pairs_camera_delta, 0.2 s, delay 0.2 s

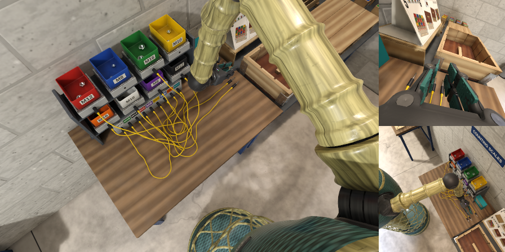R 191 -270 1042, 68 -37 64, 67 67 -31, 23. Camera 984, -2 -40 -92

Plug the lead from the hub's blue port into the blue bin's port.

position x=+1 y=+25 z=+56 rotation rx=+0.4 ry=-0.4 rz=+0.2
